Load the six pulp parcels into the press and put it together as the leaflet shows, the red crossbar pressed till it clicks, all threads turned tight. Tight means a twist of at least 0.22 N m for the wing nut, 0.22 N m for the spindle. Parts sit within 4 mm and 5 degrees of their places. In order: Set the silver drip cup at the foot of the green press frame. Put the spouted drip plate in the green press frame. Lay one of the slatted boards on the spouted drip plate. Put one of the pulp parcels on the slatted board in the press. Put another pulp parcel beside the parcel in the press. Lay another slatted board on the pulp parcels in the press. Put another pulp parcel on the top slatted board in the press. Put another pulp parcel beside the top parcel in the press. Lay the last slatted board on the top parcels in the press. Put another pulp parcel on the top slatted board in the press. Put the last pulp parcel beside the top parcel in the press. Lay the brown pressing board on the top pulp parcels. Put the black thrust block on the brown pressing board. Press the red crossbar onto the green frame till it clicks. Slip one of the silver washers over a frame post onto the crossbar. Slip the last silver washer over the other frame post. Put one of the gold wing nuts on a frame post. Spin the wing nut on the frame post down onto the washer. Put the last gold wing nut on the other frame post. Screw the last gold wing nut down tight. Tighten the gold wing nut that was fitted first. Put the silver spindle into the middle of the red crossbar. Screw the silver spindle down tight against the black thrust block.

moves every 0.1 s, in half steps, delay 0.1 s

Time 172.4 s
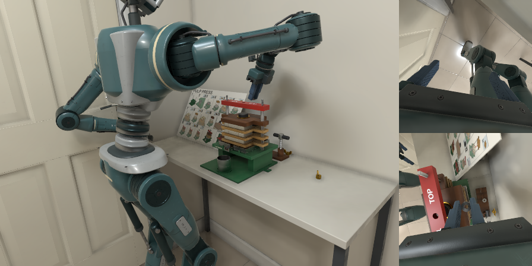C517 R551550524475591532578500563021e569494433 L425635540504599490583492445110e363557507

R402470503502498502500
R418478506502498502500
R440486504
R468492501
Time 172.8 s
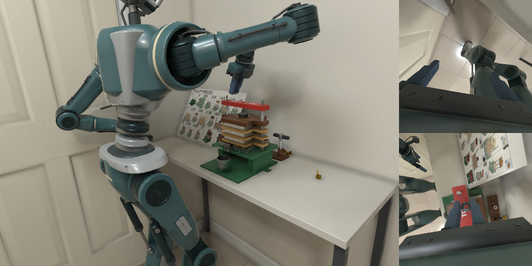C517 R532544525474591532577500564021e568489435 L425635540504599490583492445110e363556507

hold
R500500500
hold
R500502502
R490502516
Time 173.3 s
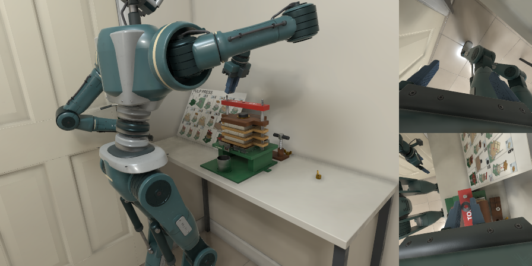C517 R529543525473591533577500564021e567488436 L425635540504599491583492445110e363556507

R479506527498500498500
R481512523
R492516512498500498500
R498516502
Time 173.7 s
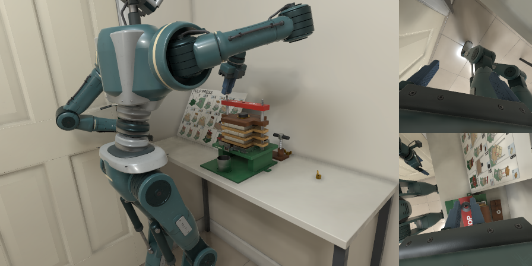C517 R526545529474591531577500564021e567488442 L425635540504599490583492445110e363556507

R498514500
hold
hold
R498510498
R498508498
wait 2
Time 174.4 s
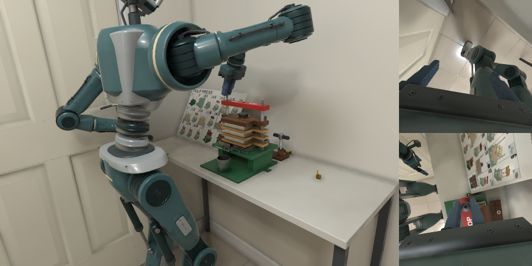C517 R526546529474591532577500564021e567488442 L425635540504599491583492445110e363556507

hold
R500508502
hold
R498506502
R496506500
R496506498
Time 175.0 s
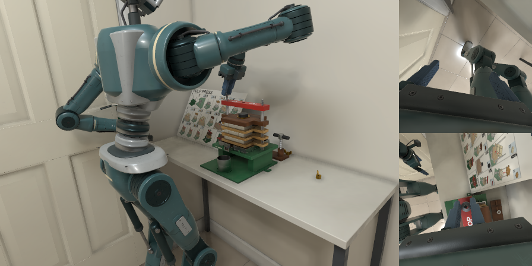C517 R526546529474591531577500564021e567488443 L425635540504599491583492444110e363556507

R496506496
R502504498
R506500500
R504500502
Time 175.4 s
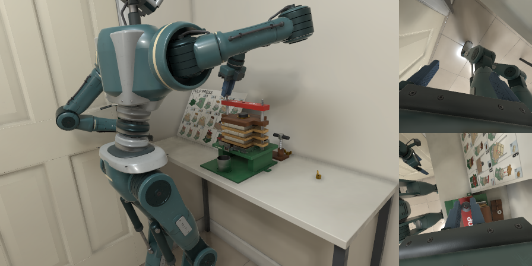C517 R526547529474591531577500564021e567488442 L425635540504599490583492445110e363556507

R504500504
R502500506
R500500508
R498500506e498492504
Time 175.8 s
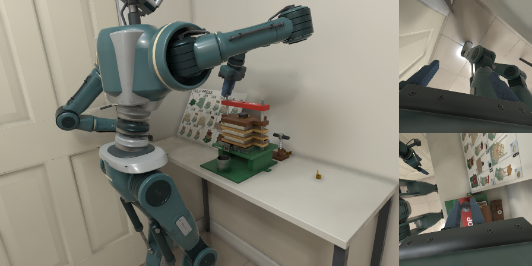C517 R526547529474592530577501564021e567488443 L425635540504599491583492444110e363556507

R496500504
R496498502
R496498500
R498498496
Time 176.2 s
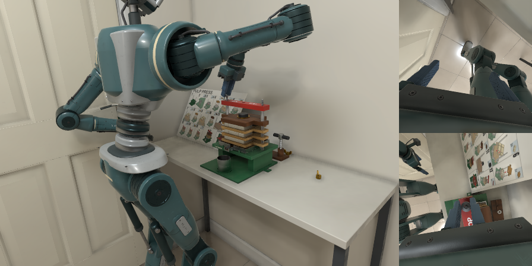C517 R525547529474592531577500564021e567487443 L425635540504599491583492444110e363556507

hold
R502500496
R504500496
R506500498
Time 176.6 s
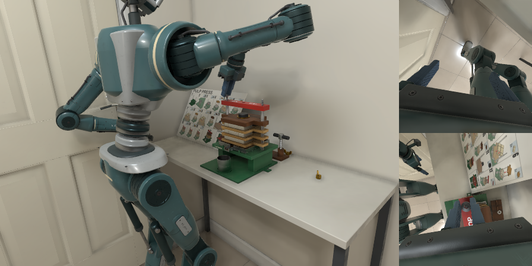C517 R525547529474591532577500564021e567488442 L425635540504599490583492445110e363556507

R508500500
R506500502
R506500504
R502500502
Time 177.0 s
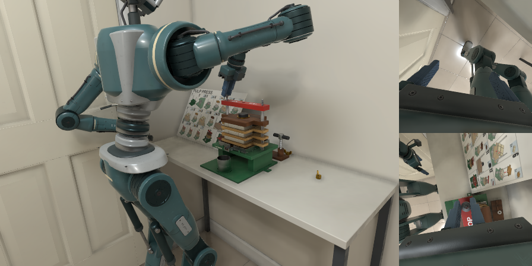C517 R526547529474591531577501564021e567488442 L425635540504599491583492445110e363556507

R500500502
hold
hold
R500508500
R500514500
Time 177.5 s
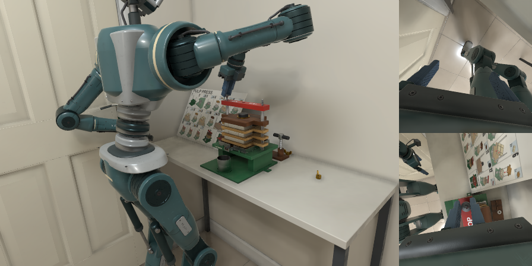C517 R526547529474591531577500564021e567488443 L425635540504599491583492444110e363556507

R500518500
R500518500500500500510
R500512500500500500506
hold
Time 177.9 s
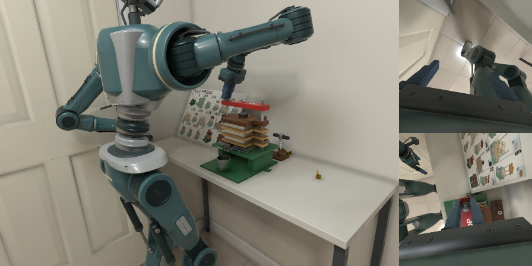C517 R526550529474591531577500564029e567490443 L425635540504599491583492445110e363556507

hold
hold
hold
R500474502
R504446504500500500511
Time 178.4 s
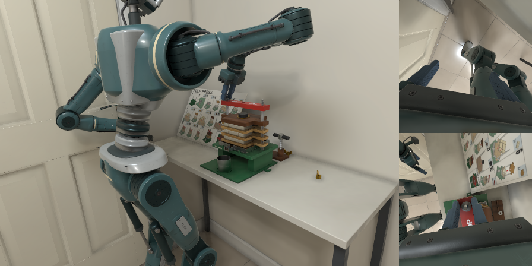C517 R526550529474591531577500564027e567490443 L425635540504599491583492445110e363556507

R523432519
R545432535500502500500
R563446548498510500500e489476524
R577466552498522500500
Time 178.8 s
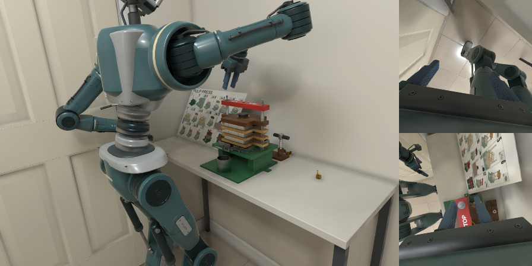C517 R532536534475591532578500563038e565484446 L425635540504599491583492445110e363556507

R581496546496544498500
R579526534496562496500
R568548518496572496500
R552558505494574496500
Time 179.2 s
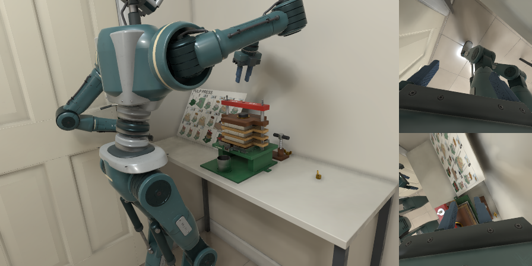C517 R549537543488593535595501531038e564483449 L425635540504599491583492445110e363556507

R540566495494574498500
R534572489494572500500
R530576485494574500500e493498522
R529576483494574500500e491500530
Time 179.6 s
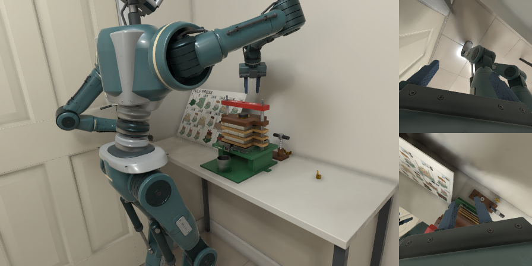C517 R557550542505594533599501484038e563483452 L425635540504599491583492445110e363556507

R525574483494574502500
R525576483496574504500
R527574483496574504500
R525576481496574504500
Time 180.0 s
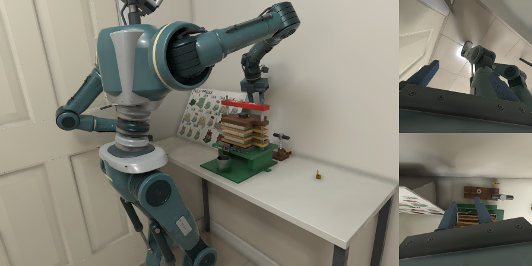C517 R563568538519596520571501430038e562487460 L425635540504599491583492444110e363556507

R523574483496574504500
R521576483498574506500
R521574483500572506500e493544528
R521574483500572506500e493552524
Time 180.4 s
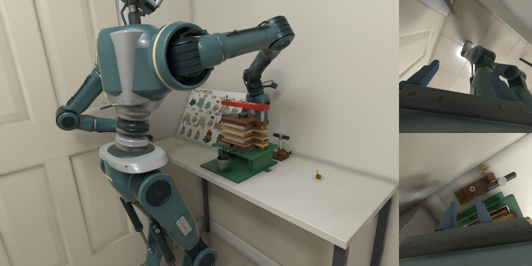C517 R568583535522597507530500405038e561494466 L425635540504599491583492445110e363556507

R518572485500570504500e498566516
R516570484500568504500
R514556488502556504500
R510540492502540504500
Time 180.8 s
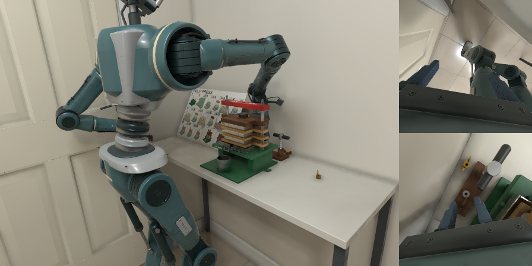C517 R572599532519598496478500403038e559507470 L425635540504599490583492445110e363556507

R506522496502520502500
R502506498500506500500
R500500500
hold
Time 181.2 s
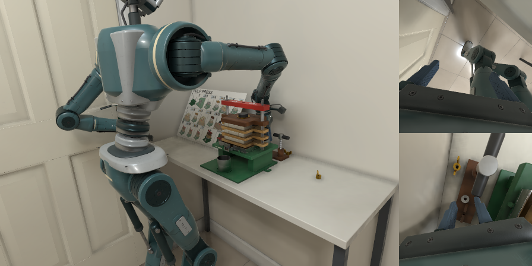C517 R573604530516599493459500409038e558511471 L425635540504599491583492445110e363556507

hold
Re496486510
Re491474518
Re487466522
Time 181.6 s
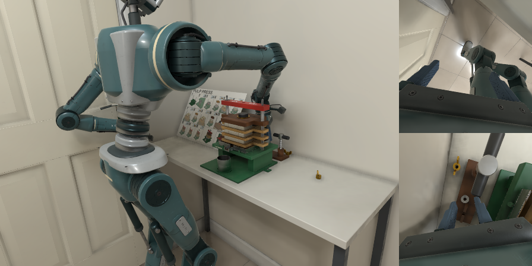C517 R573604530516599493460500408038e558510471 L425635540504599491583492445110e363556507

Re485468524
R502498500e487474520
Re492482514 Le500500500
hold
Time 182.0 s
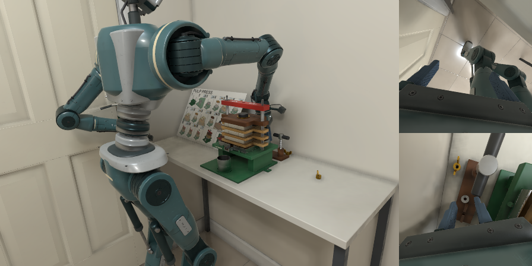C517 R573604530516599493460500408038e555503477 L425635540504599491583492444110e363556507

hold
hold
R502506500498518496496e500516502
R502514500496538492500e496536504
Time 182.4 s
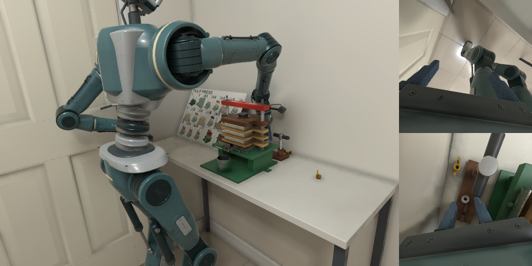C517 R573604530516599493460500408038e555503477 L425635540504599491583492445110e363556507

R500522502494550490500e490552508
R500528502494552490500e484560512
R500536500496536494500e484558510
R500536500498514496500e490552500
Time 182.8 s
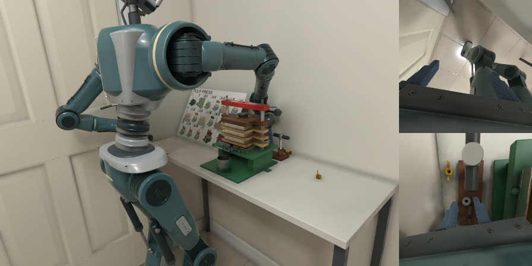C517 R574609531518597482429500429034e552516479 L425635540504599491583492445110e363556507

R500528500
R500524498500500500466
hold
hold
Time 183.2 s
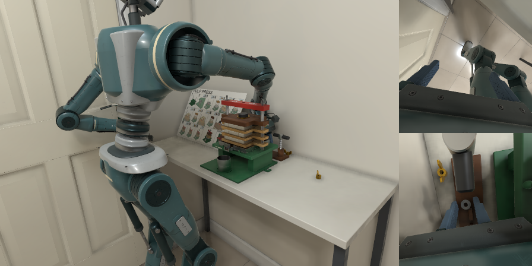C517 R574615531518597481427500432034e551522479 L425635540504599491583492445110e363556507

R500504500
hold
hold
hold
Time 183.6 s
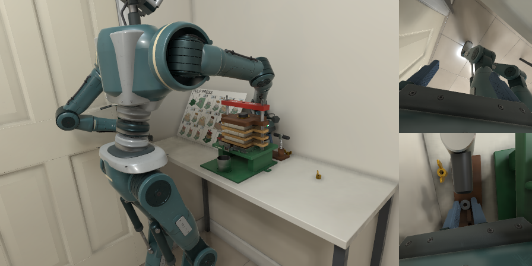C517 R574615531518597481427500432021e551522479 L425635540504599491583492445110e363557507

hold
hold
hold
hold
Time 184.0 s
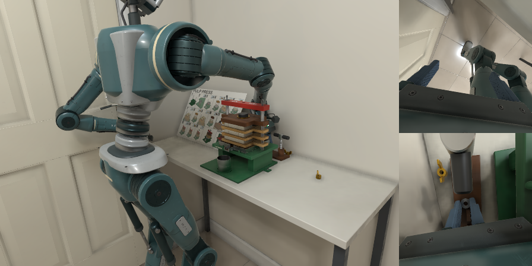C517 R574615531518597481427500432019e551522479 L425635540504599491583492444110e363557507

hold
hold
hold
hold
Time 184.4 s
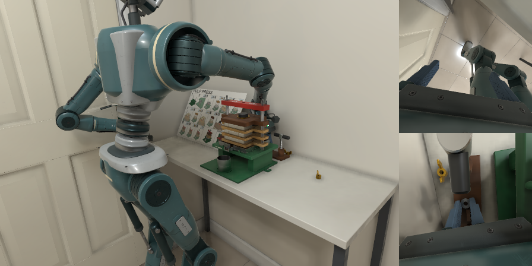C517 R574615531518597481427500432019e551522479 L425635540504599491583492444110e363557507

hold
R498480500500498500500
R498450500500492500500
R496420502500480500500
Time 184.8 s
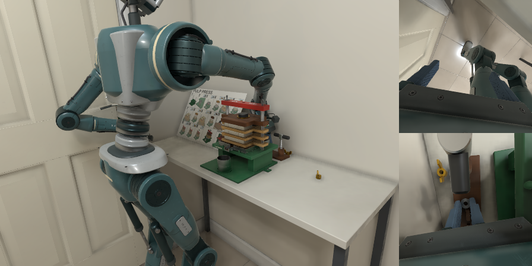C517 R574614531518597481427500431019e551520479 L425635540504599490583492445110e363557507

R492406502500470500500
R490396502500464500500
R490396500498462502500
R490396502498462502500
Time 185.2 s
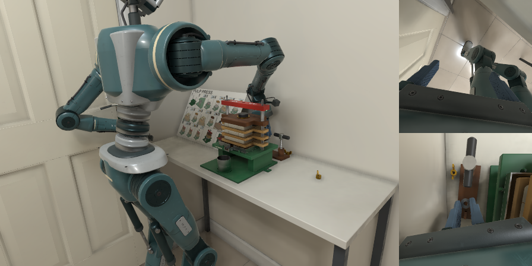C517 R572594531522597486443501418019e557505473 L425635540504599490583492445110e363557507

R490398502498462500500
R490398502500462500500
R490398502500460502500
R488398500498458502500
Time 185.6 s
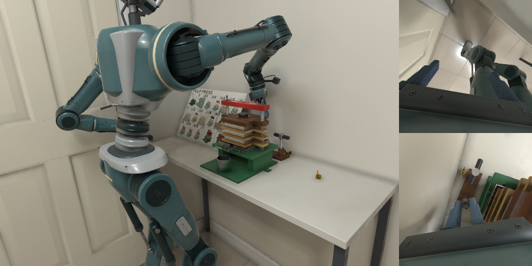C517 R570571531525596493469501405019e560490466 L425635540504599490583492445110e363557507

R486398494498454500500
R485402482498444500500
R483412468500436502500
R481430453500430502500
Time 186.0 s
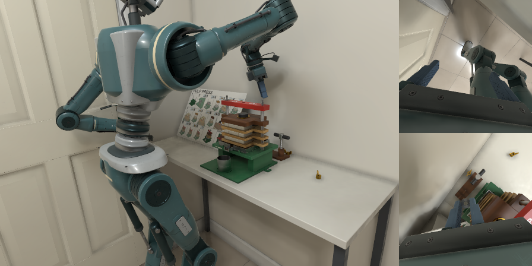C517 R566547529526596503512500401019e561477452 L425635540504599490583492445110e363557507

R480448441498426500500
R480470433498424500500
R480486425498426502500
R480500419498426502500
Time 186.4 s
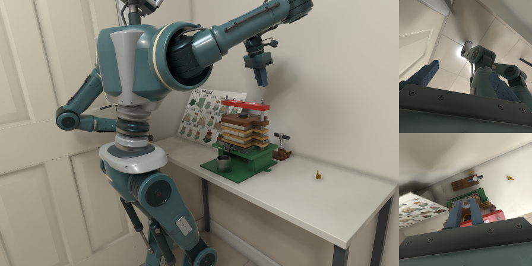C517 R562537517522596515556500417019e563475436 L425635540504599490583492445110e363557507

R478512413500424502500e499534388
R479522411500426502500e491540388
R480526413498430502500e485544396
R484524426498442500500e480538417
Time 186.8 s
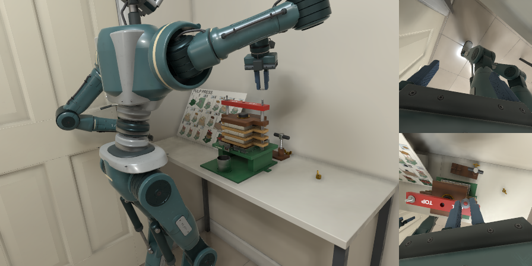C517 R558539499511596525591500459019e563482412 L425635540504599490583492445110e363556507

R488516446498458500500e484532442
R493508472498478500500e491518470
Re498506492
R500500502500498500500
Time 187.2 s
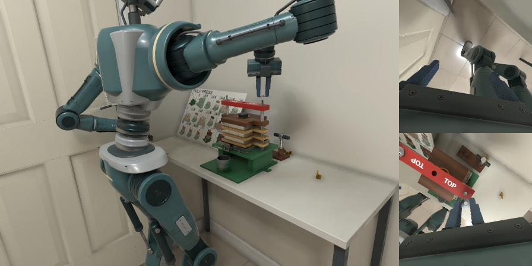C517 R555543487503596526599500490019e560489398 L425635540504599491583492444110e363556507

hold
hold
R505498518502502500500
R509498532504502500500
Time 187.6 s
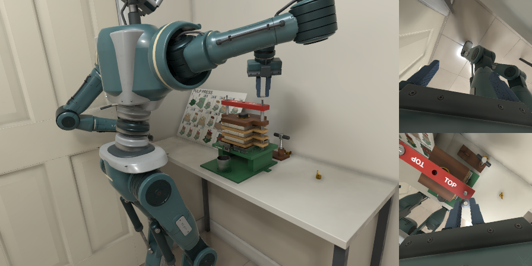C517 R555543487503596526600500491019e560489398 L425635540504599491583492444110e363556507

R507506526
R502514510
R500516502
R500514500
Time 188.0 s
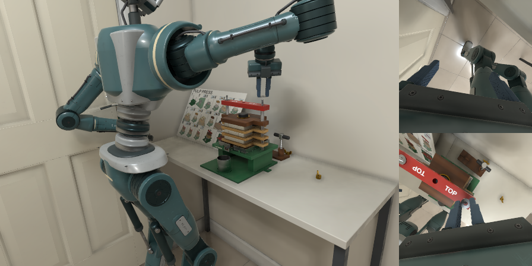C517 R557544492503596528600500490019e562489402 L425635540504599490583492445110e363556507

R500508500
hold
hold
R500508500
R500516500
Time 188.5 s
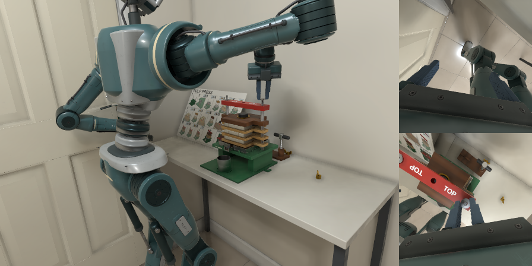C517 R557546492503596528600500490019e562490402 L425635540504599491583492445110e363556507

R500524500
R500520500500500500510
R500512500500500500508
R500504500
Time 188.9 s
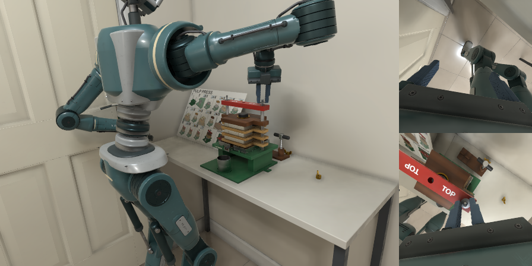C517 R556550492503596528600500490022e562491402 L425635540504599491583492445110e363556507

hold
hold
hold
R502474500e496486496
R506452494500498500513e492480492
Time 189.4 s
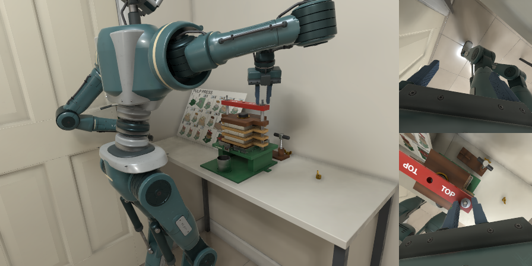C517 R556550492503596528600500490027e562491403 L425635540504599491583492445110e363556507

R523448473498496500500
R545464449494494500500
R560496436490492502500
R566524434490490502500
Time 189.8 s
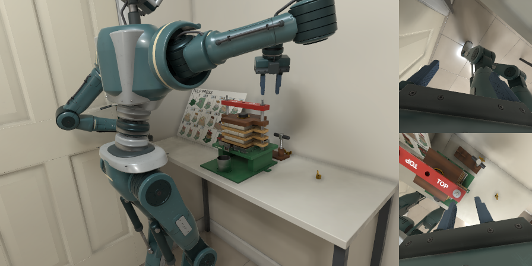C517 R563540484502597525600500494040e560490397 L425635540504599491583492444110e363556507

R564552444490490500500
R561570454488490500500
R555582466488490500500
R549588477490490500500e510512514
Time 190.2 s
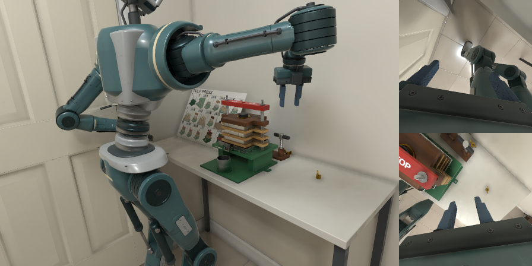C517 R577552473499598518600500501040e557495391 L425635540504599491583492445110e363556507

R544592485492490498500e513508522
R542592487492490498500
R542594489490490498500
R542594489490492498500
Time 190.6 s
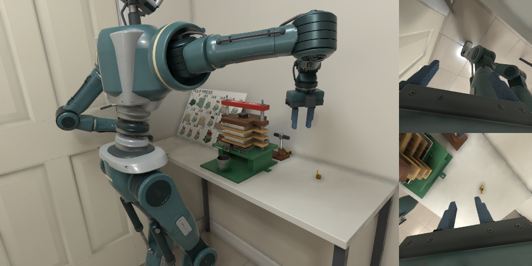C517 R587572470499599511600500509040e560498396 L425635540504599490583492445110e363557507

R540592489492492498500
R540590489492490498500
R540588489492490498500e519526551
R538584489492492498500e517526552
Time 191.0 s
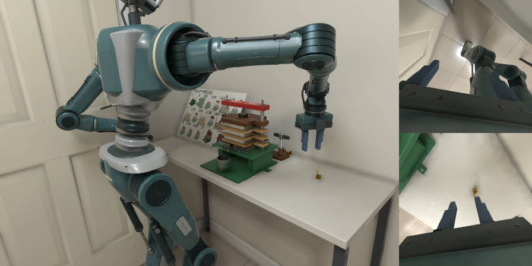C517 R596592468499600504599500516040e564503405 L425635540504599491583492445110e363556507

R530568491494494498500
R522550493496496498500
R512526498
R504506500
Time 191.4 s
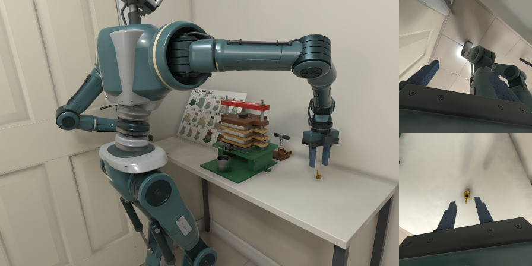C517 R602606466500600500598500519040e567509414 L425635540504599491583492444110e363556507

R502498500500500500500
R500498500
R500504500500500500496
R500518500
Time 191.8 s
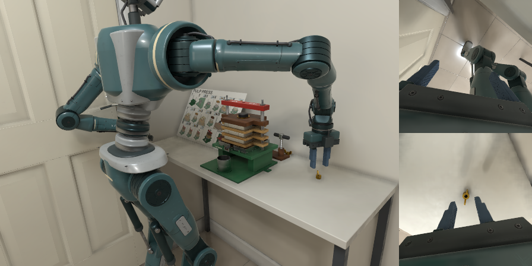C517 R602606466500600500598500519036e567510415 L425635540504599491583492445110e363556507

R502532502500502500500
R502536502
R502532500
R500528500
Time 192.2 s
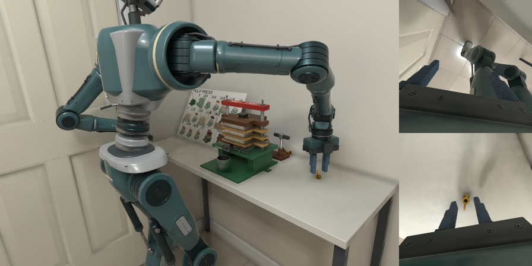C517 R602613466500600500598500519036e567513418 L425635540504599490583492445110e363556507

R500526500
R500516500
hold
hold
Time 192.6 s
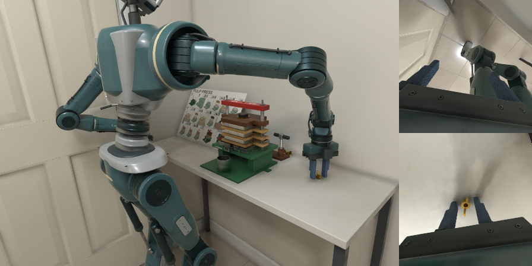C517 R602617466500600500598500519036e567516419 L425635540504599491583492445110e363556507

R500500500500500500464
hold
hold
hold
hold
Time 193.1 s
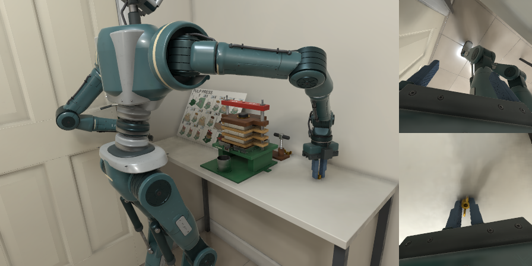C517 R602617466500600500598500519016e567516419 L425635540504599491583492445110e363556507

hold
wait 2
R496474502
R490446506500498500500
R474422513500494500500
